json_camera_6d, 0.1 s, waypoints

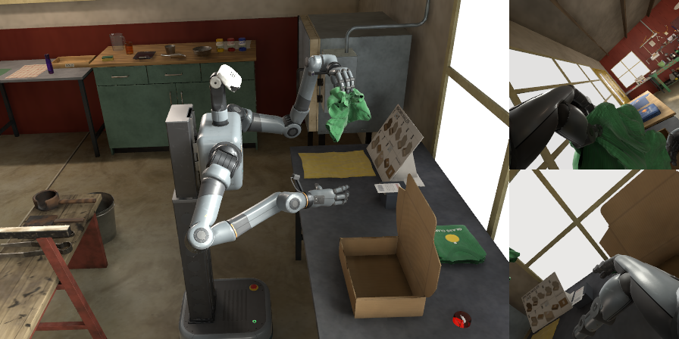R 300 73 1842, 40 -24 89, 92 14 -37, 96, tips 17 -13 122, 29 106 123, 6 107 125, -18 107 121. L 355 -311 1888, 21 94 -28, -14 31 94, 9, tips 18 -37 122, 25 -63 125, 6 -61 126, -14 -57 120. Base. Camera 1210, -4 -87 -48
{"right": {"position": [0.300, 0.073, 1.842], "rotation": [0.035, -0.961, -0.275, 0.917, 0.140, -0.374], "gripper": 0.096, "thumb": [0.017, -0.013, 0.122], "index": [0.029, 0.106, 0.123], "middle": [0.006, 0.107, 0.125], "ring": [-0.018, 0.107, 0.121]}, "left": {"position": [0.355, -0.311, 1.888], "rotation": [-0.968, 0.160, -0.194, -0.137, 0.314, 0.939], "gripper": 0.009, "thumb": [0.018, -0.037, 0.122], "index": [0.025, -0.063, 0.125], "middle": [0.006, -0.061, 0.126], "ring": [-0.014, -0.057, 0.120]}, "base": [0.000, 0.000, 0.000]}

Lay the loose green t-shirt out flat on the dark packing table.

{"right": {"position": [0.296, 0.072, 1.843], "rotation": [0.024, -0.945, -0.328, 0.910, 0.156, -0.384], "gripper": 0.096, "thumb": [0.017, -0.013, 0.122], "index": [0.029, 0.106, 0.124], "middle": [0.006, 0.107, 0.125], "ring": [-0.018, 0.107, 0.121]}, "left": {"position": [0.353, -0.333, 1.877], "rotation": [-0.964, 0.160, -0.213, -0.142, 0.368, 0.919], "gripper": 0.000, "thumb": [0.021, -0.065, 0.109], "index": [0.023, -0.042, 0.117], "middle": [0.006, -0.048, 0.120], "ring": [-0.013, -0.054, 0.119]}, "base": [0.000, 0.000, 0.000]}
